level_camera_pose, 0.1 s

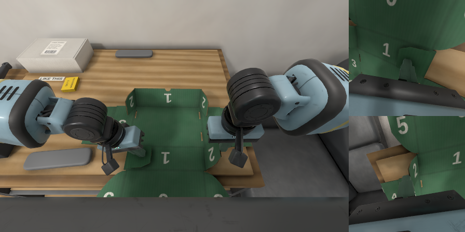R 138 397 172, 4 100 -1, -100 4 0, 0. L -106 457 178, 37 93 1, -93 37 1, 0. Base. Head 0 55. Camera 1291, 0 82 57, 100 0 0
R535599293504600499400504500000 L474614295537593501407537501000 B500500500 E500500

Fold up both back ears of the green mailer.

R529599293497600499400497500000 L473616295536593501407536500000 E499500
